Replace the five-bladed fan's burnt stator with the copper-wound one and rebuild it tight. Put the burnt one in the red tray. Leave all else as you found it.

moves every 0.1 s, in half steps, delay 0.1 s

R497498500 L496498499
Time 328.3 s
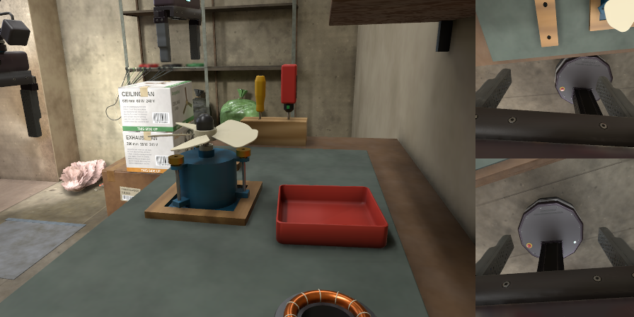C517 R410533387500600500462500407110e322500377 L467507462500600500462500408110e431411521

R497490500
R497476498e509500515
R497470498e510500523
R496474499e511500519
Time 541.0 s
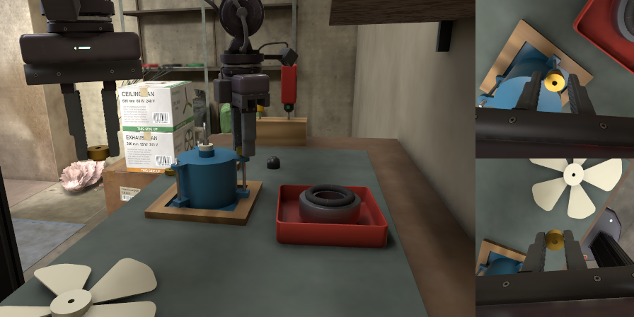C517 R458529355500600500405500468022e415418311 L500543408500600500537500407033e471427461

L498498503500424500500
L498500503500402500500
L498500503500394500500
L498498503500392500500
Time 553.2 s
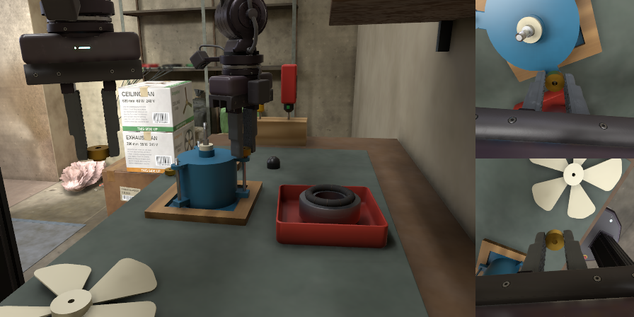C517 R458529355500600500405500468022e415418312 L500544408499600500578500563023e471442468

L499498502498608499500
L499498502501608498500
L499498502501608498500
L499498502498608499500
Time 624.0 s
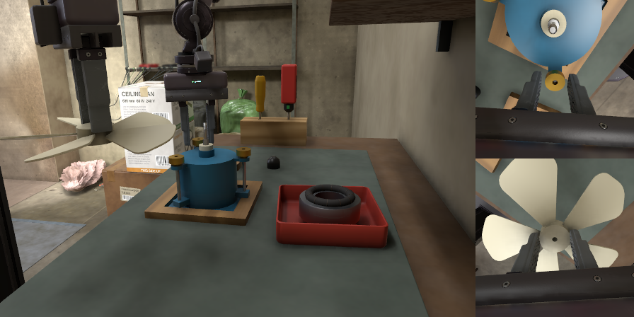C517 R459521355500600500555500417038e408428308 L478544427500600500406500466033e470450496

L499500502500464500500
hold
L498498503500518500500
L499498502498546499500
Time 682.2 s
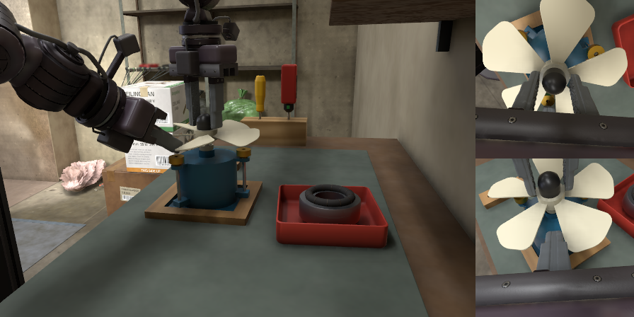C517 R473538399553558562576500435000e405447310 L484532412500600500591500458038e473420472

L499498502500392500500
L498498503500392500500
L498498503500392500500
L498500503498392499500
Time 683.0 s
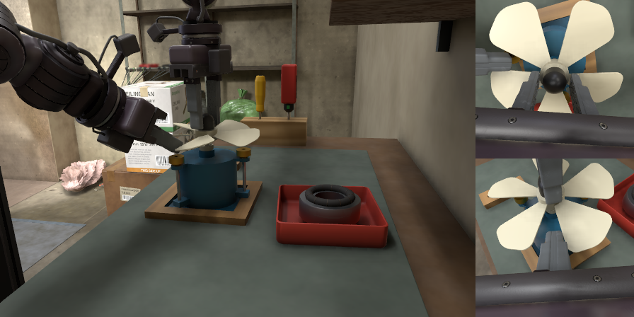C517 R473538399553558562576500435000e405446310 L484532412500600500533500594038e474435479

L498498503500392500500
L498498503500392500500e498506499
L498498503499392502500e501498496
L499498502500392500500e500498497
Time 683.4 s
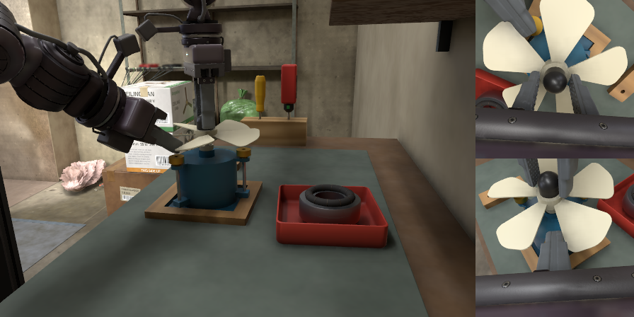C517 R473538399553558562576500435000e405447310 L484532412500600500452500588038e474437480

L499498502500392500500e499502494
L499498502500392500500e499500494
L496498502500392500500e500498497
L496498502500392500500e500500497
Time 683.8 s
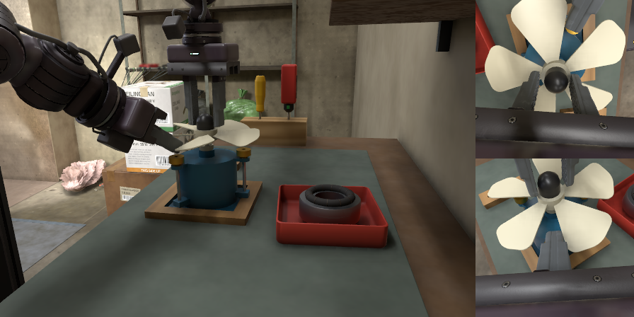C517 R473538399553558562576500435000e405446310 L484532412500600500403500524038e474437480

L498498503499392502500e500500500
L498498503499392502500e500502497
L499498502500392500500e500496497
L499498502500392500500
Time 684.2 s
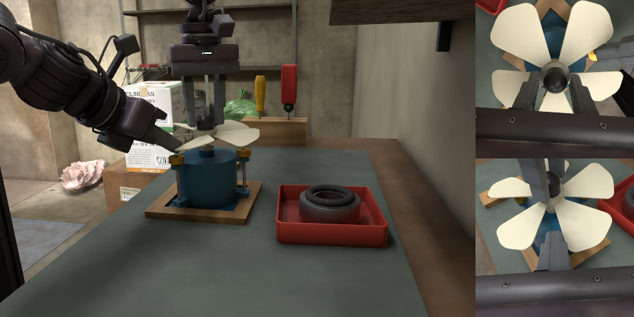C517 R473538399553558562576500435000e405446310 L484532412500600500417500444038e474437480

L498498503500396500500e497516500
L498500503500414500500
L499498504500438500462
L498498503500464500500
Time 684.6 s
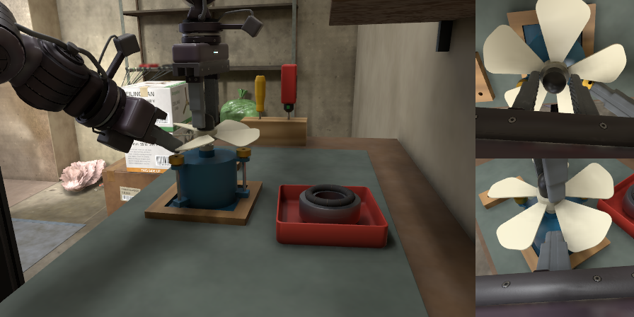C517 R473538399553558562576500435000e405446310 L484532411500600500474500404038e473440481

L498498503
L498500503500518500500
L498500503500546500500
L499502502500576500500
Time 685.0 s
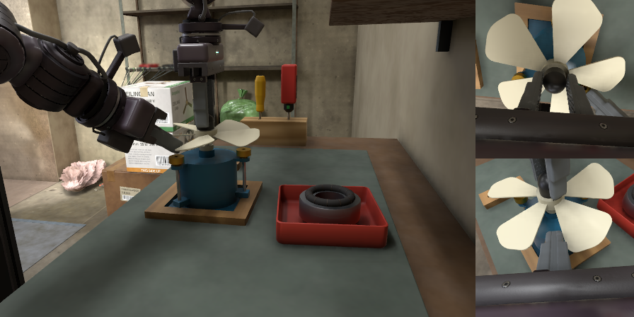C517 R473538399553558562576500435000e405446310 L484532412500600500473500404028e473440481

L499502502500598500500e504474488
L498504503500608500500
L498504503500608500500
L498506503498608499500e503472487
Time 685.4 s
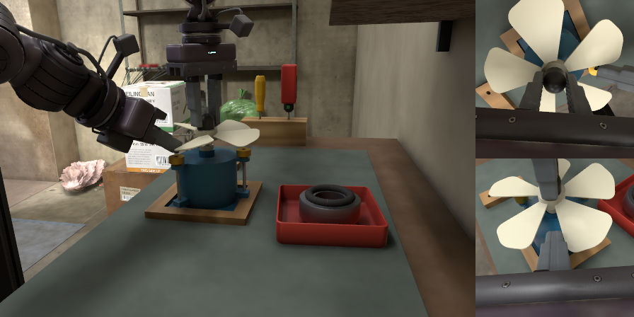C517 R473538399553558562576500435000e405447310 L484532411500600500415500447028e474434479

L499506504500610500500
L499506504500610500500
L499506504501608498500
L499506504500608497500e499468482
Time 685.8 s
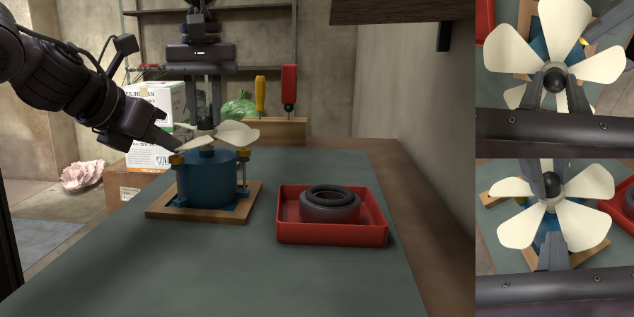C517 R473538399553557562576500435000e405446310 L484532411500600500404500527028e474428476

L500506503498608499500
L500506503501610498500
L500506503500610497500
L500506503498608499500e494470478
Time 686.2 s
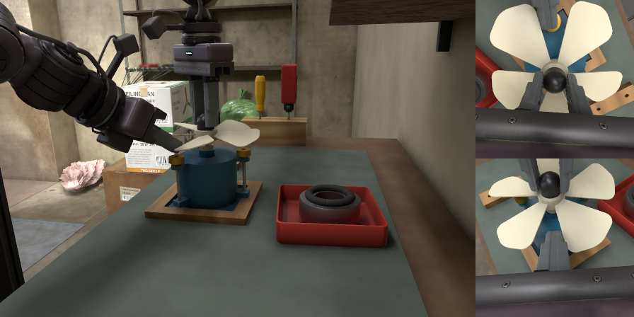C517 R473538399553558562576500435000e405446310 L483532411500600500455500589028e474420472

L500506503498608499500
L500506503498610499500e495484486
L499506504500610500500e500502497
L499504504501612498500e499506494
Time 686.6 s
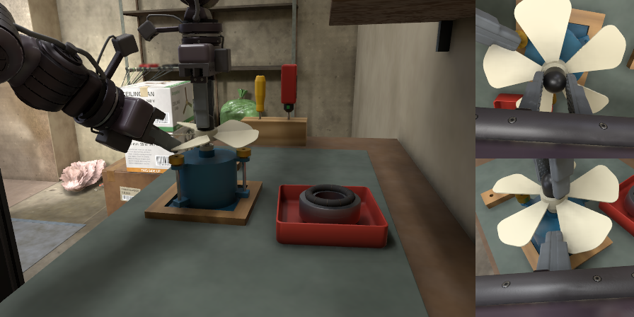C517 R472538400553558563576500435000e405447310 L484532411500600499525501597028e473416470

L499504504500614500500e500502497
L499504504500614500500e500504497
L500504503500612500500e500502497
L499502502500612500500e500502497
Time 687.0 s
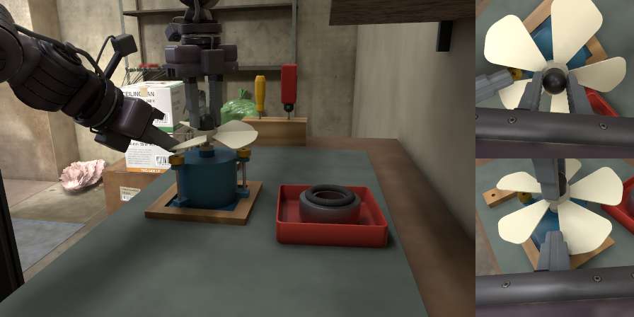C517 R472538400552558563577501436000e405447310 L484532412500600500588500547029e473416470

L499502502500614500500e500500497
L499502502500612500500e500500497
L497502500501608498500e500502497
L499500502501590498500
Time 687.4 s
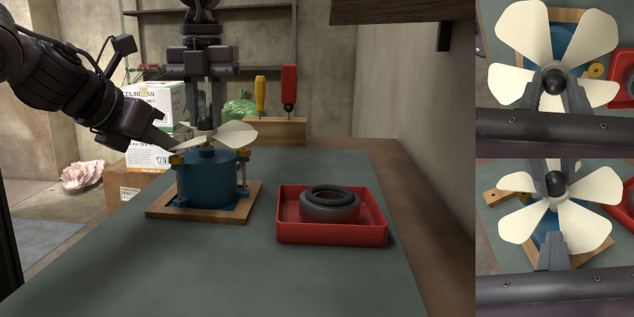C517 R472538400552558563577501436000e405447310 L484532412500600500590500457029e473416470

L498500503500566500500e500500497
L498500503500536500500
L498500503500514500500
hold
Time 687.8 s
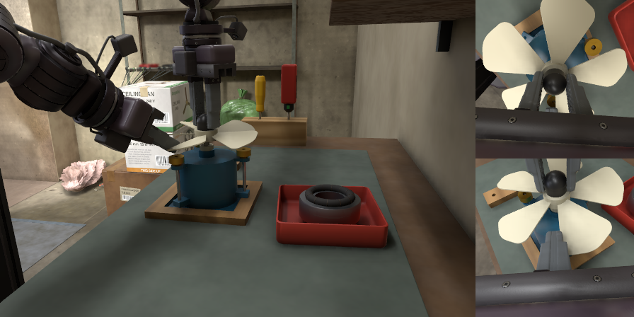C517 R471538400552558563577501436000e405446310 L484532412500600500567500426029e473416469

hold
L496498502500500500515
L498494503500496500500
hold
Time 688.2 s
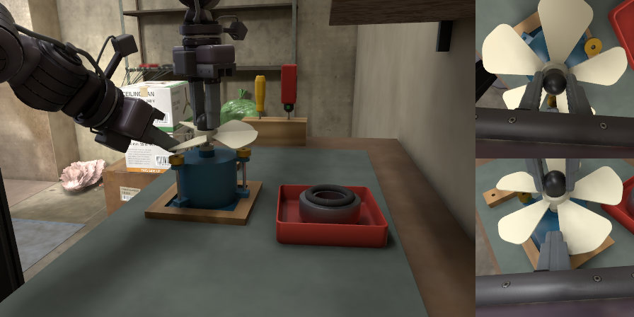C517 R472538400552558563577501436000e405446310 L484532412500600500568500427028e473416469

hold
R498500503500500500500
R498498503
L496498502
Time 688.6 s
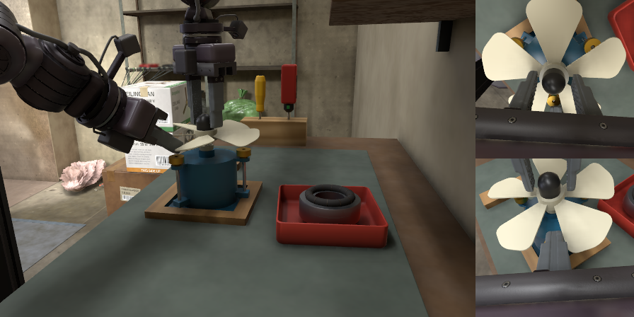C517 R473538399553557563576500435000e405446310 L484532412500600500568500427043e473415470

hold
hold
hold
R496476502 L498478503
R496454499498500499540 L498458506500500500536
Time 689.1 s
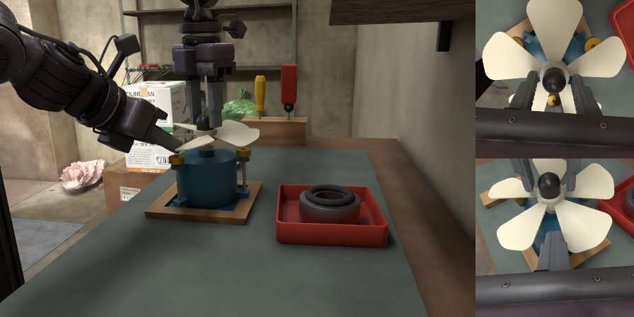C517 R473538399553558562576501435000e404445309 L484531412500600500568500427043e473414470

R492448494495500503540 L497456513
R485450486488500509540 L492464527
R476458469480498515540 L486470553
R466468453477498520540 L481478576
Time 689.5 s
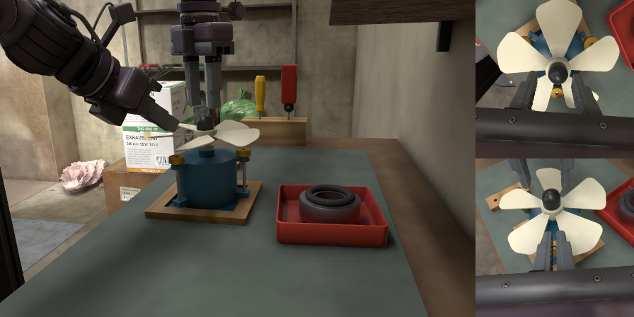C517 R471527396550564559576500435019e398437305 L483522416500600500568500427055e472408478

R459476445476500521540 L478486590
R457482441476500521539 L477490594
R459484439476500521500 L476494593e492506591
R459486439476500521500 L476496593e487516597
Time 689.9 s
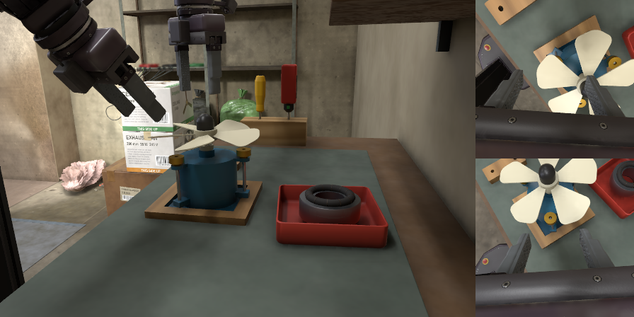C517 R463522385540578547576500435069e391431302 L479520432500600500568500427079e472404491

R462490445477500520500 L477498594e479520601
R466492453479500517500 L477498591e471526605
R473492466485500513500 L479500582e467534594
R482496478490500510500 L482500572500500500500e463534583
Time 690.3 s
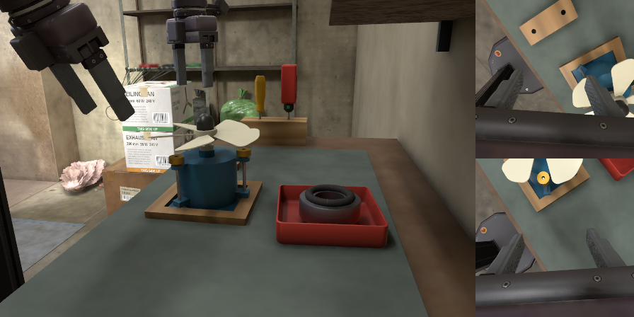C517 R455519372528590533576500435080e386426301 L474519453500600500568500427079e467409515

R490498487 L485500554e469524559
L490500535
L495500516
hold
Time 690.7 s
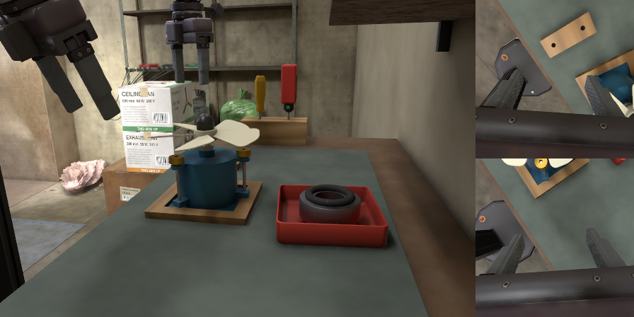C517 R453519369524593529576500435080e386426301 L471519465500600499568499427079e460414529

hold
hold
hold
hold
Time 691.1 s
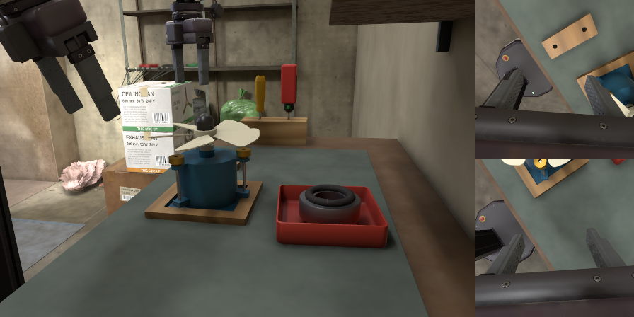C517 R453519369524593529576500435080e386426301 L471519465500600500568500427079e460414529

R496500502
R496500502
hold
hold
hold
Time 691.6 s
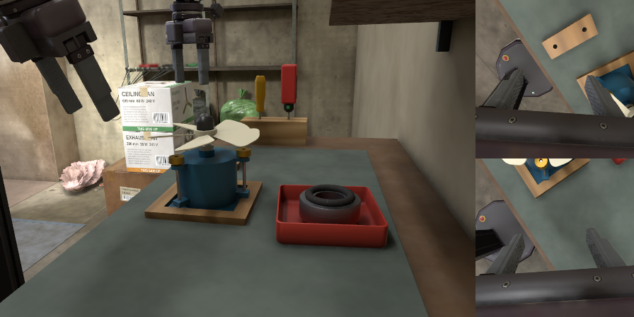C517 R453519369524593529576500435080e386426301 L471519465500600500568500427079e460414529

hold
hold
hold
hold
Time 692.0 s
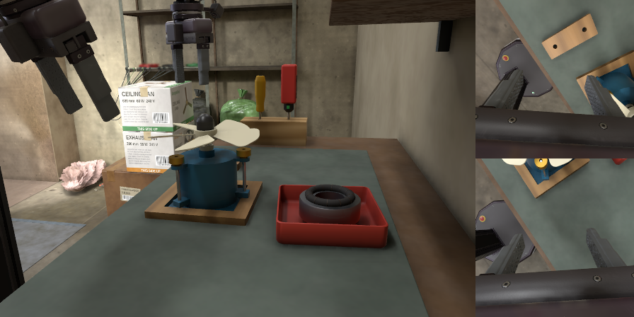C517 R453519369524593529576500435080e386426301 L471519465500600500568500427079e460414529

hold
hold
hold
hold
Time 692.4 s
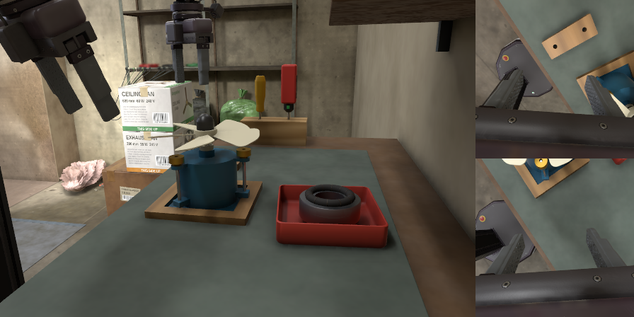C517 R453519369524593529576500435080e386426301 L471519465500600500568500427079e460414529

done
